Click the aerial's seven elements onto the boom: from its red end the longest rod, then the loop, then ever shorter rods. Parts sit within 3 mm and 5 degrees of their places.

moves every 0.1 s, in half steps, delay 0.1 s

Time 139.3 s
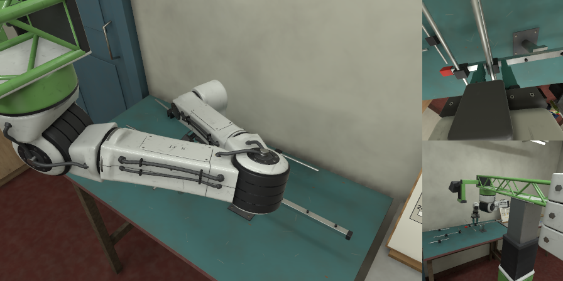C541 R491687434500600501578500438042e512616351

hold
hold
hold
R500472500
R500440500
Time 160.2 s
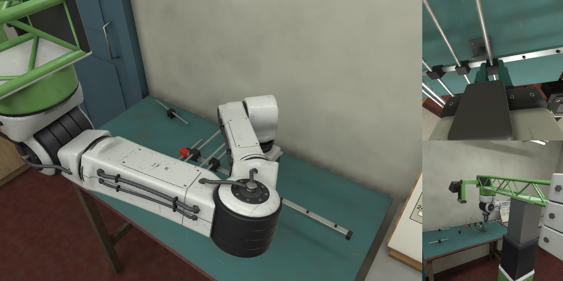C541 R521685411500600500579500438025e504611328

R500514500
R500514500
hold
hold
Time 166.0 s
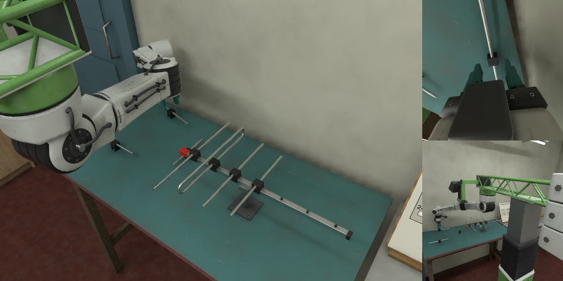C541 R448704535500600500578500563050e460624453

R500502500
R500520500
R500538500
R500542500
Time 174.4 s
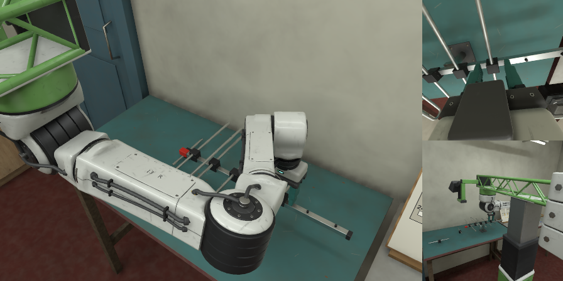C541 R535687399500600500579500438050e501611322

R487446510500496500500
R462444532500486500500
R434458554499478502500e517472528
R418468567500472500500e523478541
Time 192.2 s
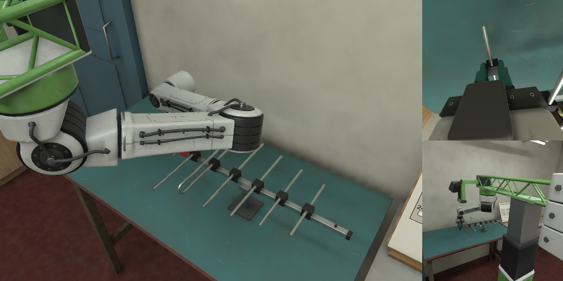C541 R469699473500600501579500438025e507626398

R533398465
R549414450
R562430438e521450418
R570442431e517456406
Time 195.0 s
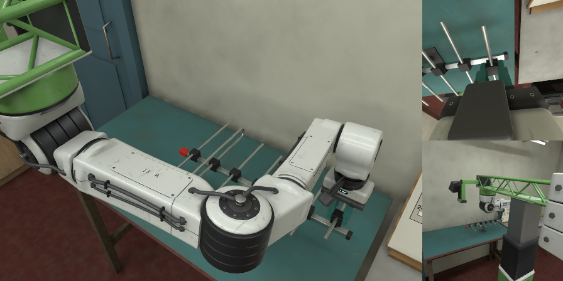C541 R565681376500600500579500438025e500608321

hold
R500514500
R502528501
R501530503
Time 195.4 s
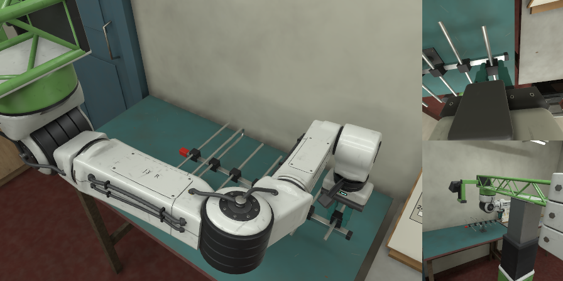C541 R565683376500600500579500438025e500609321

R500524500
R498520499
R500516500
R500510500
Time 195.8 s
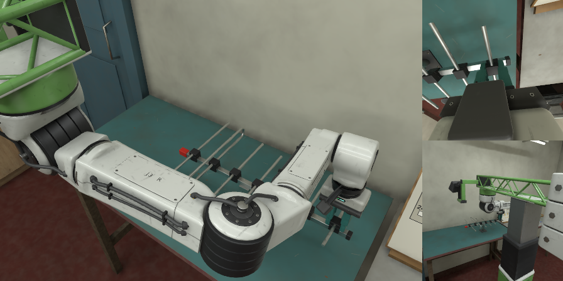C541 R565688376500600500579500438025e500612321

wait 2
R498512499
R498520499
R498522499
R498518499
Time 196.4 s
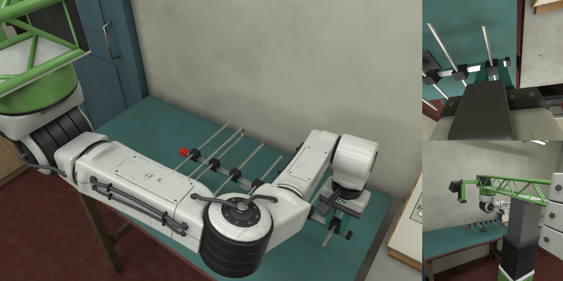C541 R565689376500600500579500438025e500613322

R498504499
R498494499e504488501
R498490499e504486501
Re502492501
hold
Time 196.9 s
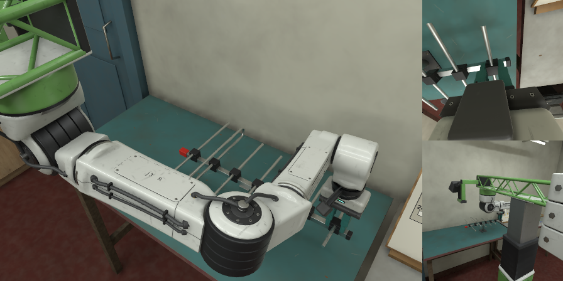C541 R565689376500600500579500438025e500612321

hold
R498490499499500502525
hold
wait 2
R500492500500500500500
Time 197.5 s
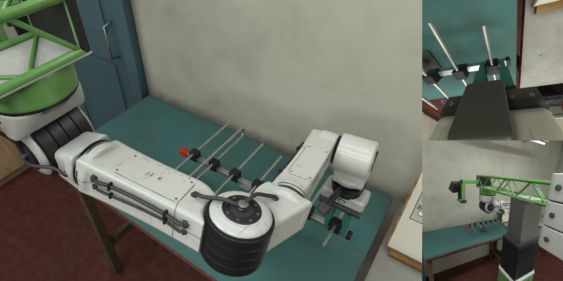C541 R565688376500600500579500438034e500612322

hold
hold
hold
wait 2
R498476499
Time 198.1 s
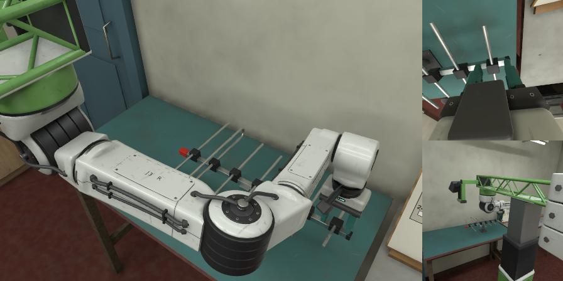C541 R565688376500600500579500438050e500612322

R498450499
R500426500
R500416500
R500416500
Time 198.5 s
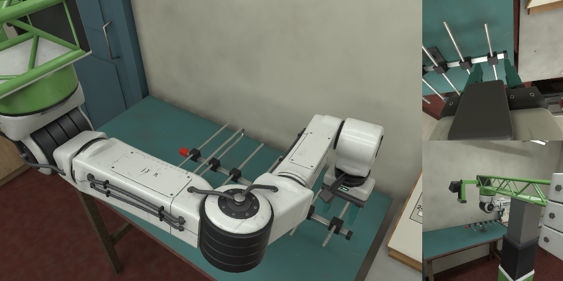C541 R565676376500600500579500438050e500607320

R500426500e498450499
R500444500
R500458500
R500478500
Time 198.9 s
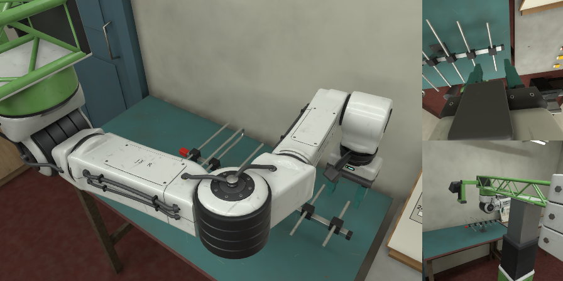C541 R565662376500600500579500438050e500598320

R500492500
hold
hold
hold
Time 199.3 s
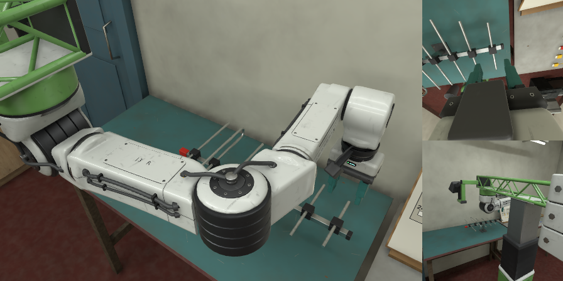C541 R565660376500600500579500438050e500596320

hold
hold
hold
hold
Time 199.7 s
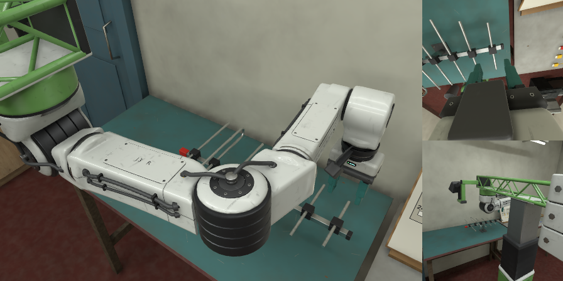C541 R565660376500600500579500438050e500596320

hold
hold
hold
hold
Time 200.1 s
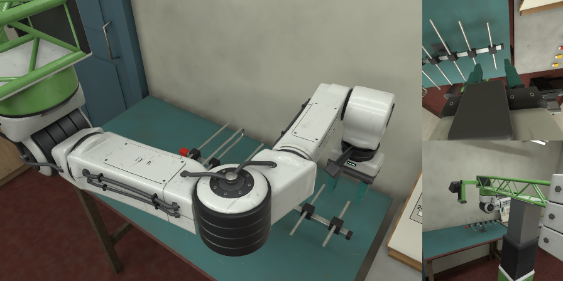C541 R565660376500600500579500438050e500596320

done
